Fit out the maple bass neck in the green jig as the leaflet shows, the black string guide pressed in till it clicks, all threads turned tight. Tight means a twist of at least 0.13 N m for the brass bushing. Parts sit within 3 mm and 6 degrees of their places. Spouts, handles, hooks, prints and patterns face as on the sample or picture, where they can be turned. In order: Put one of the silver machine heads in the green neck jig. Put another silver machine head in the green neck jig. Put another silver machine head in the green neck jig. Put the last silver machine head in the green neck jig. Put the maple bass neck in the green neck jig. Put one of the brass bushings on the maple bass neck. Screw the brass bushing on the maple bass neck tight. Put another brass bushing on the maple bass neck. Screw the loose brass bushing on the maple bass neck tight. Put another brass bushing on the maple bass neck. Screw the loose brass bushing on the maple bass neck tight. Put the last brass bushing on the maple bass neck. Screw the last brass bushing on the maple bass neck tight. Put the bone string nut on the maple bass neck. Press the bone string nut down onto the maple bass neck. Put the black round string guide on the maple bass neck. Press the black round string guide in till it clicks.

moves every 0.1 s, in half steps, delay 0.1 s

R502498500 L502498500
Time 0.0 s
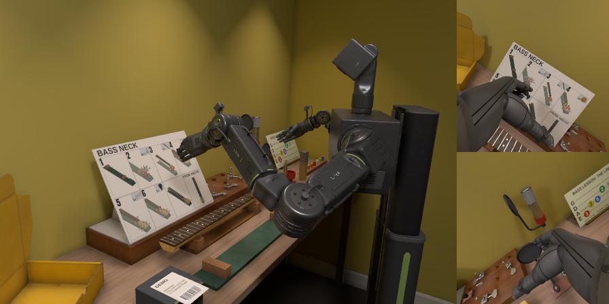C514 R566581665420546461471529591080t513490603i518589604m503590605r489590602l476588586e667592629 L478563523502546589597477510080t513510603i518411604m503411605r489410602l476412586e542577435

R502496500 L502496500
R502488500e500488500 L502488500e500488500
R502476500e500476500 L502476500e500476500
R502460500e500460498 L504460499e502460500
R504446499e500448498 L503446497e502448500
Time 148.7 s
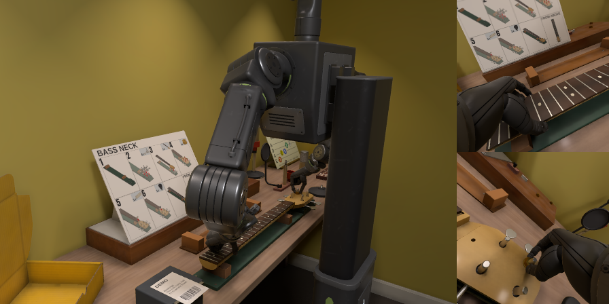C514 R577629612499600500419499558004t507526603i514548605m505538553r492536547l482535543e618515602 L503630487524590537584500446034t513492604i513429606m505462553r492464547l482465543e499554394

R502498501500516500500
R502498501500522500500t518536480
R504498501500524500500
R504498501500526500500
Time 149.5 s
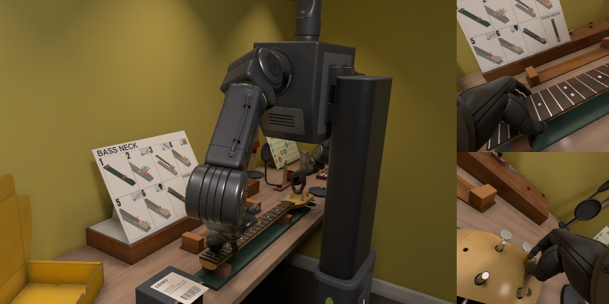C514 R577629612499600500429499571005t508526604i514548605m505538553r492536547l482535543e618515602 L502630487524590537584500446034t513492604i513429606m505462553r492464547l482465543e499554394

R504498499500504500500
hold
hold
R502500500500500500500
hold
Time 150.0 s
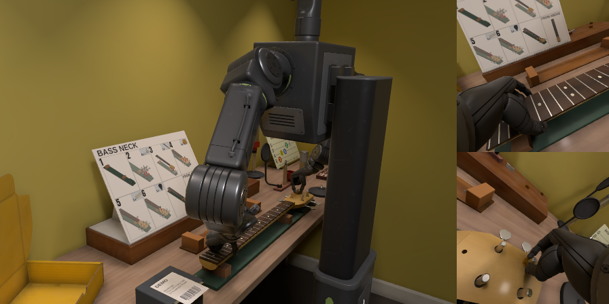C514 R577629612499600500431499572005t508526604i514548605m505538553r492536547l482535543e618515602 L502630487524590537584500446034t513492604i513429606m505462553r492464547l482465543e499554394

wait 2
Rt515532484i506471483
Rt508514496i502487495
R504498499500504500500t500499500i500501500
Rt500499500
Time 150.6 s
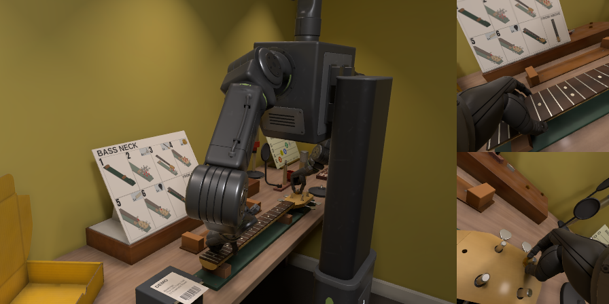C514 R577629612499600500431499572005t508525604i515549606m505538553r492536547l482535543e618516602 L503630487524590537584500446034t513492604i513429606m505462553r492464547l482465543e499554394

Rt500498500i498501500
Rt501498500i499501500
Rt501496500i499504500
Rt503494500i499508499m500499504r500498502l500498502
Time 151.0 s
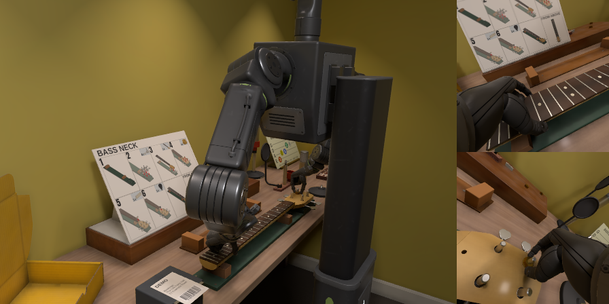C514 R577629612499600500432500573010t508523604i514553606m505538553r492536547l482535543e618515602 L503630487524590537584500446034t513492604i513429606m505462553r492464547l482465543e499554394

Rt503496500i498508498m500498506r500498505l500498504
Rt503499500i499505499m500499506r500499504l500499503
Ri499501500m500500505r500500503l500500502
Rm500500504r500500502l500500501
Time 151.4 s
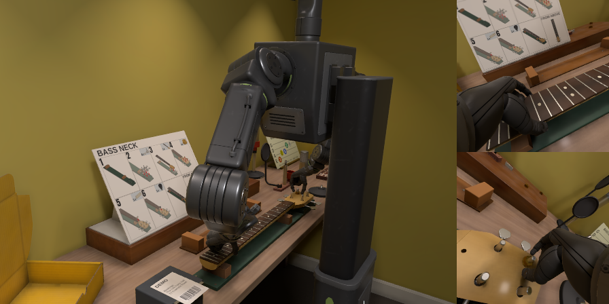C514 R577629612499600500432500573017t511518604i513560605m505536558r492534551l482533546e618515602 L503630487524590537584500446034t513492604i513429606m505462553r492464547l482465543e499554394

R500496498t501500501l500500501
Ri500499500r500500502l500500501
R500492500r500500503l501500503
hold
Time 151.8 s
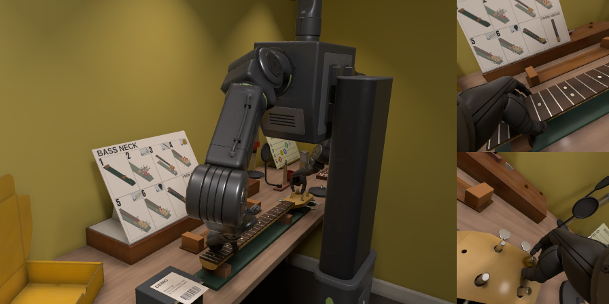C514 R577629612499600500432500573016t512519605i512560605m506536562r492534554l482533548e618515602 L503630487524590537584500446034t513492604i513429606m505462553r492464547l482465543e499554394

hold
Rt500501500
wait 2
R500480498
R500460498
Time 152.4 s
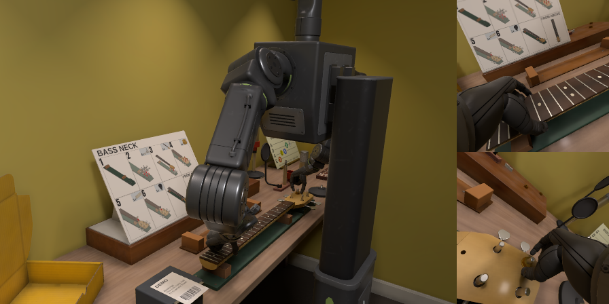C514 R577628612499600500432500573015t512520605i512560605m506536562r492534556l482533550e619515602 L503630487524590537584500446034t513492604i513429606m505462553r492464547l482465543e499554394

R500436498
R501422498
R501422498
R501432498
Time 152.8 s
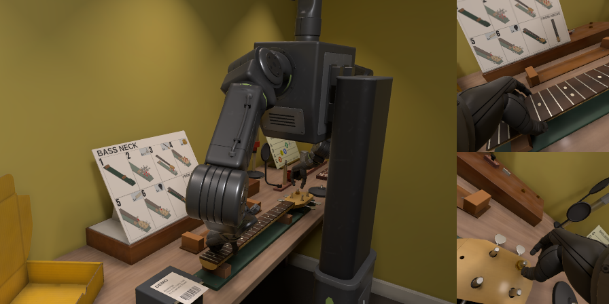C514 R577622612500600500432500573015t512520605i512560605m506536562r492534556l482533550e624509599 L503630487524590537584500446034t513492604i513429606m505462553r492464547l482465543e499554394

R500452498
hold
hold
hold
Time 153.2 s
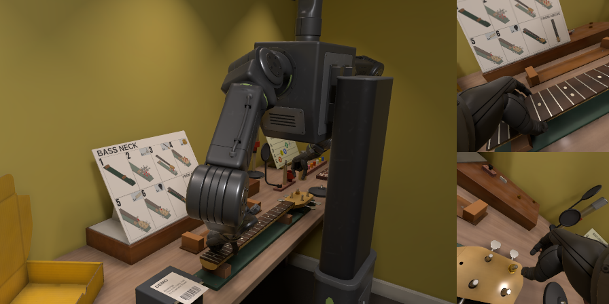C514 R577612612499600500432499573015t512520605i512560605m506536562r492534556l482533550e629503594 L503630487524590537584500446034t513492604i513429606m505462553r492464547l482465543e499554394

hold
hold
R496498499500498500500
R482498501499494502500
R452496500498484509500
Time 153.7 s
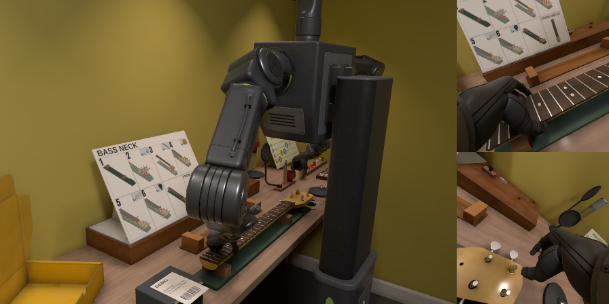C514 R577611612499600500431499573015t512520605i512560605m506536562r492534556l482533550e630503594 L503630487524590537584500446034t513492604i513429606m505462553r492464547l482465543e499554394

R413492500498472517500e473516523 Le500500500
R370486492498456523500e463526532
R332478481497442530500e450540540
R301470467496430534500
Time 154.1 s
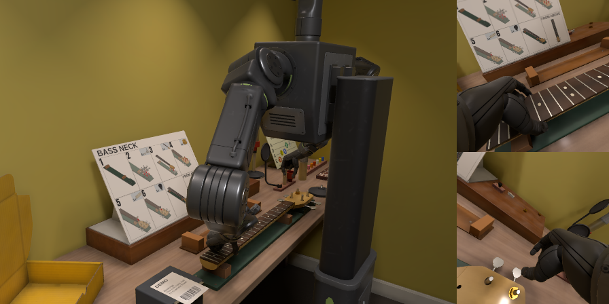C514 R567611612493600499423495564015t512520605i512559605m506536562r492534556l482533550e627505597 L503630487524590537584500446034t513492604i513429606m505462553r492464547l482465543e499554394

R280462449497420538500
R273452435499416537500e421576539
R274446426502414532500e415590532
R285442425509420529500e414604520
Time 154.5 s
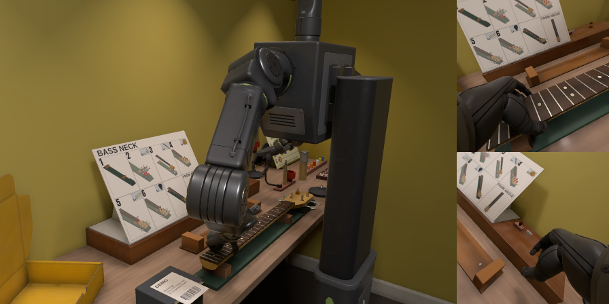C514 R531605605475596490406478525015t512520605i512559605m506536562r492534556l482533550e617513603 L503630487524590537584500446034t513492604i513429606m505462553r492464547l482465543e499554394

R298438436514430523500e413614508
R318438458521446517500e416622493
R340440490526466512500e420624479
R369448528528490505500e427624465
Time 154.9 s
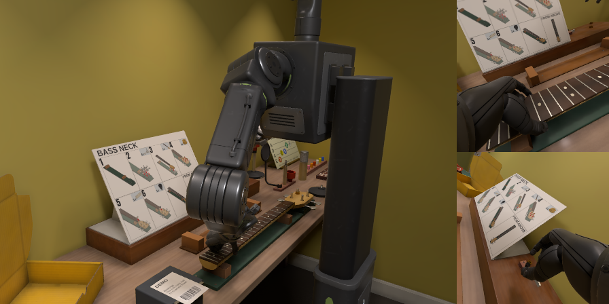C514 R503597596469594485406468491015t512520605i512559605m506536562r492534556l482533550e603529606 L503630487524590537584500446034t513492604i513429606m505462553r492464547l482465543e499554394

R402458567526514497500e436620450
R437472601522536490500e445616440
R478490623514554482500e453610430
R518512636506568476500e462600425
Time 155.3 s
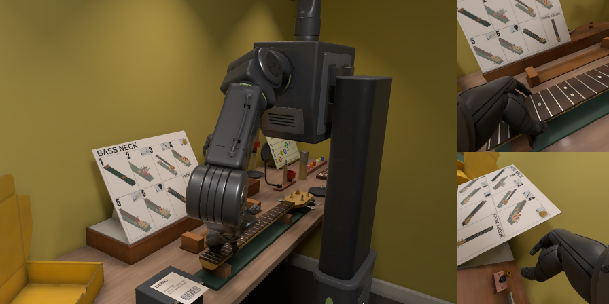C514 R485590603469595497406469485015t512520605i512559605m506536562r492534556l482533550e593548600 L502630487524590537584500446034t513492604i513429606m505462553r492464547l482465543e499554394

R553532633499574471500e470590423
R581550622492576469500e478578423
R598560601488574470500e483566428
R602562577485566473500e487552435
